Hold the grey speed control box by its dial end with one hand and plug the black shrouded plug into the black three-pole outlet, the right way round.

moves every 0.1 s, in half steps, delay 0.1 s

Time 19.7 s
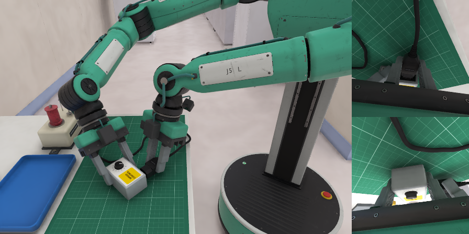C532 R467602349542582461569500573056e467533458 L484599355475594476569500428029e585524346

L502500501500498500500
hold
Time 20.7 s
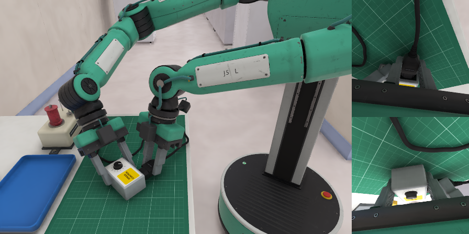C532 R466602349541582460570500572056e466533458 L482600353476594477570500428029e584525348

hold
L498496490
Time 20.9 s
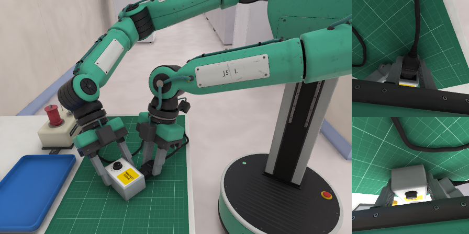C532 R466602349541582460570500571056e467533458 L482600353475594476570500428029e584525348

hold
R511500505502494501500 L505496498
R509500504500496500500 L511496505499500502500
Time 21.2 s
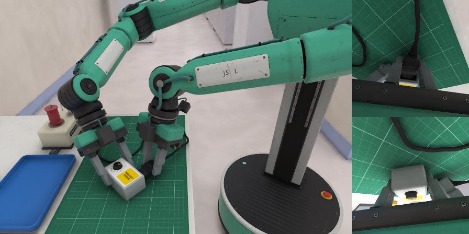C532 R466602349541582460570500571056e466533458 L482600353475594476570500428029e585525347

R505500503 L513496511
L513498511e501494498
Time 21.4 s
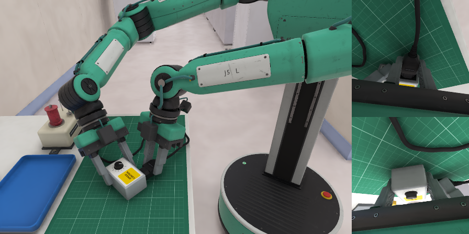C532 R467602349542582461569500572056e466533458 L483600354475594476570500428029e585525346

L510498507
hold
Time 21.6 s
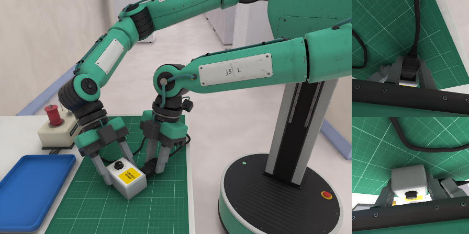C532 R467602349542582461569500573056e467533458 L484600355475594476570500428029e585524346

hold
hold
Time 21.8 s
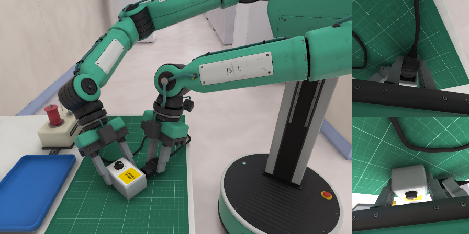C532 R467602349542582461569500573056e467533458 L484600355475594476570500428029e585523345

L499498497
L496496494
L496496494
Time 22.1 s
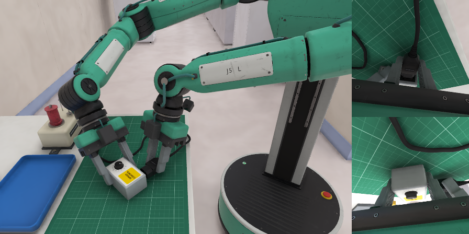C532 R467602349542582461569500573056e467533458 L484600354475594476570500428029e585523346

L498498495
L499498497
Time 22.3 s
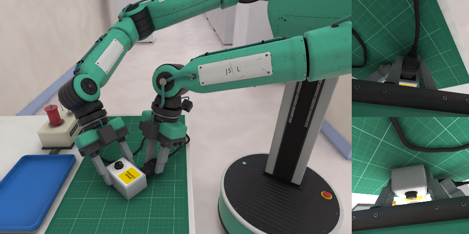C532 R467602349542582461569500573056e467533458 L483599354475594476570500428029e585524346

L499498497
hold
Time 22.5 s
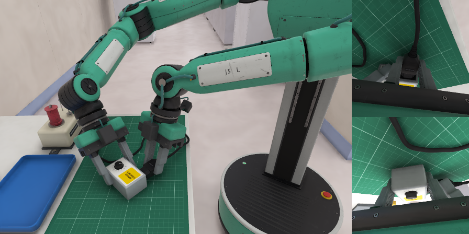C532 R467602349542582461569500573056e467533458 L483599353475594476570500428029e585524347

L501498498
hold
hold
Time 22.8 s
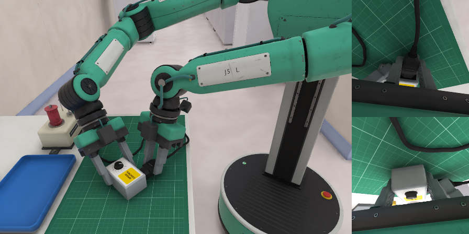C532 R466602349542582461569500572056e467533458 L482600353475594476570500428029e585524347

L503498499
L505498498
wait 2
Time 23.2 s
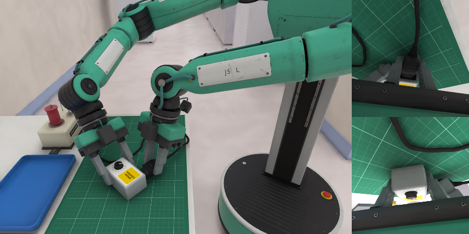C532 R466602349542582461569500572056e467533458 L483600353475594476570500428029e585524346

L503498499
L501498498
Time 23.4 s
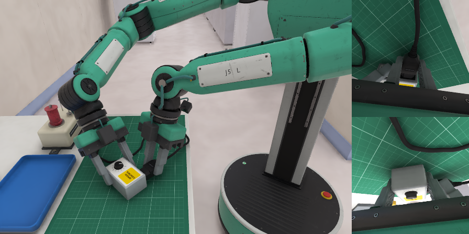C532 R466602349542582461569500572056e467533458 L483600353475594476570500428029e585524346

hold
L502498496
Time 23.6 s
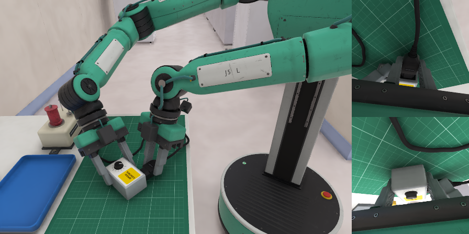C532 R466602349542582461569500573056e467533458 L482600353475594476570500428029e585524347

L500496496
hold
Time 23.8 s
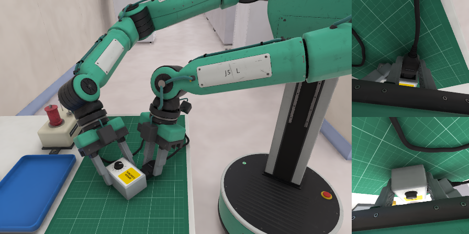C532 R466602349542582461569500572056e467533458 L482600352475594476570500428029e585524347

L501498498
hold
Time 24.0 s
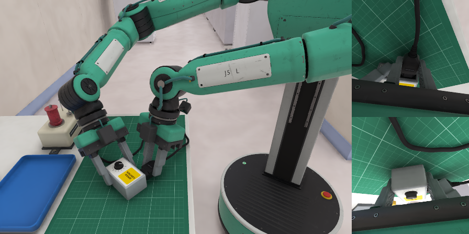C532 R466602349542582461569500572056e467533458 L482600352475594476570500428029e585524347

hold
R505500503502498501500 L500496496
R507500504 L497496492
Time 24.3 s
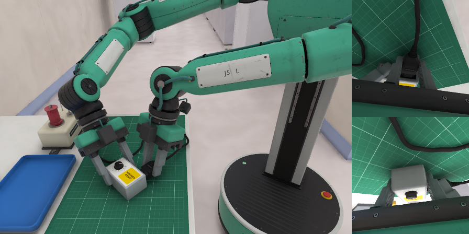C532 R467602349542582461569500572056e467533458 L482600352475594476570500428029e584524347

R511500505503494499500 L495496488497500501500
R515500505503492499500 L491496487496502503500
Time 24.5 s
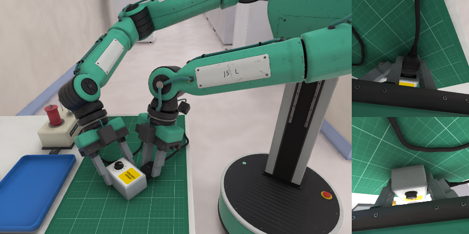C532 R467602349542582461569500572056e467533458 L481600351475594476570500428029e584524347

R519500507503490499500 L489496486
R522500509504488497500 L487496485497502505500
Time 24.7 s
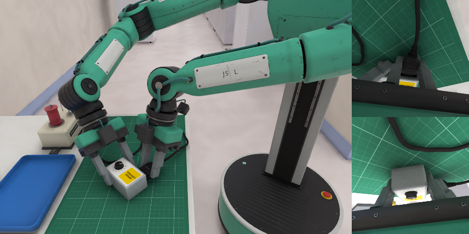C532 R467602349541582461569500573056e467533458 L481600351476594476569500428029e584525348

R524500510504484496500 L487496482495502506500
R528500512503480495500 L486496479
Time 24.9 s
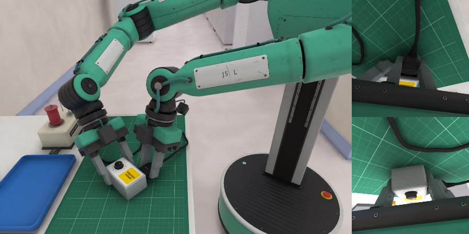C532 R467602349542582462567499574057e467533458 L480600350475594476569500428029e584525349

R526500511502478496500
R528500512504478496500 L489494486
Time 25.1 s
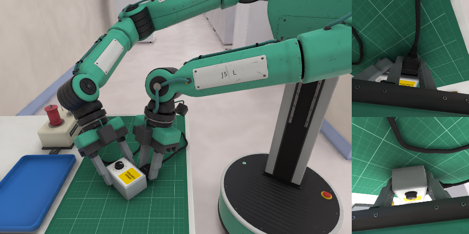C532 R466602350543582462566500575058e467533458 L480600350475594476569499428029e583525349

R529500510504484496500
R530500508503490495500
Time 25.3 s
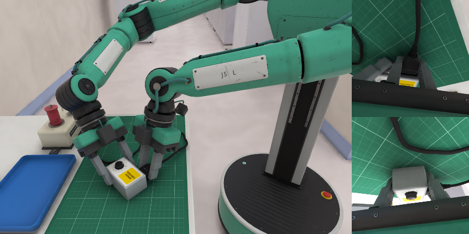C532 R466602350543583464564500576059e467533457 L480600350475594476569499428029e583525349

R528500507503492495500
R526500506 L489494490
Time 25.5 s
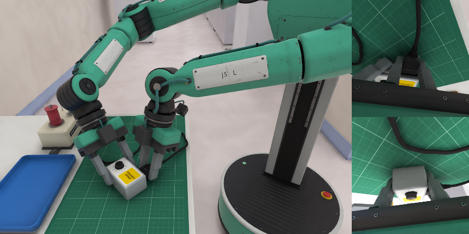C532 R466602350542583463566500575058e467533458 L480600350475594476569499428029e583525349

R521500504503496495500 L492496494497500505500
R513500500502502496500 L496496498498498504500
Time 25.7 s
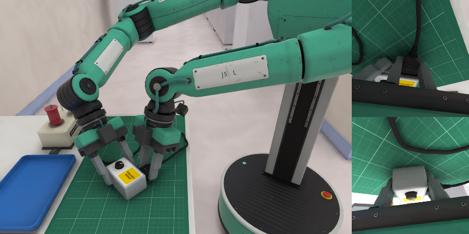C532 R466602350542583463566500575058e467533458 L480600349476594476569499428029e583525349

R505500498501504498500e501498489 L499496502501498503500
R499500497500504500500 L504496506502500501500
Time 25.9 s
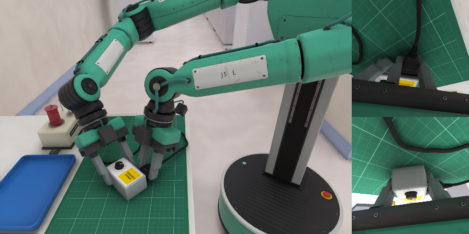C532 R467602349541582461569500573057e466532458 L480600350476594476570500429029e583525349

L503496504
R502500501500498500500 L502496501499502502500
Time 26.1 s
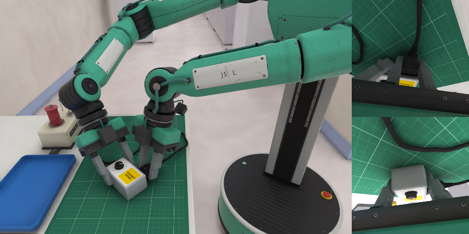C532 R467602349541582461569500572057e466532458 L480600350476594476571500429029e583525349

hold
hold
R502500501500498500516 L502496501500502500510
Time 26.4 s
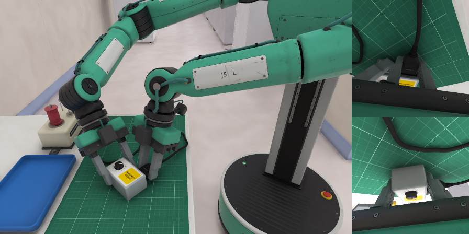C532 R467602349541582461569500572056e466532458 L480600350476594476571500429029e583525349

L502496501500502500508
L504496502
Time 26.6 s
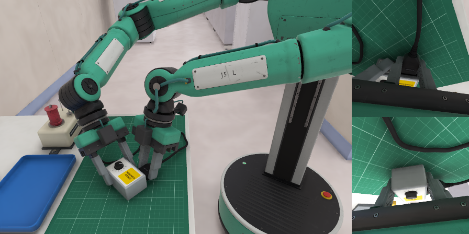C532 R466602349541582461569500572057e466532458 L480600350476594476570500429032e583525349

hold
R504494502 L504496500
